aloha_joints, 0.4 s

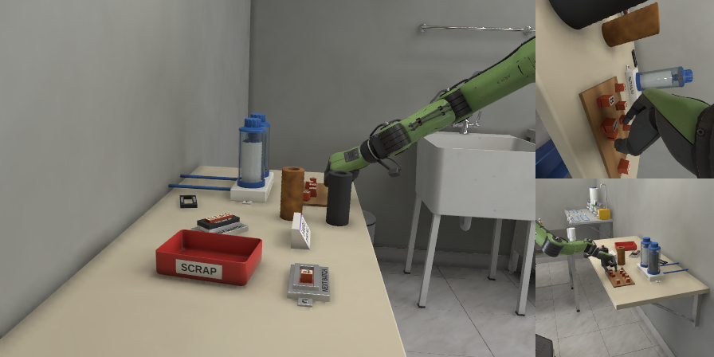R joints -16 58 96 -72 38, 359 -615 45, -32 -59 -74, 86 -50 3, 18, tips 15 24 124, 15 70 126, 7 43 74, -10 40 66. Torso joints 760. Base. Camera 1311 275 376, -60 -76 -24, -79 61 4
[-0.276, 1.017, 1.683, -1.258, 0.661, 0.19, 0.015, 0.024, 0.124, 0.015, 0.070, 0.126, 0.007, 0.043, 0.074, -0.010, 0.040, 0.066, 0.760, 0.000, 0.000, 0.000]

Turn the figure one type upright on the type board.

[-0.254, 0.977, 1.636, -1.220, 0.630, 0.19, 0.015, 0.024, 0.124, 0.014, 0.070, 0.126, 0.006, 0.044, 0.074, -0.010, 0.040, 0.066, 0.760, 0.000, 0.000, 0.000]
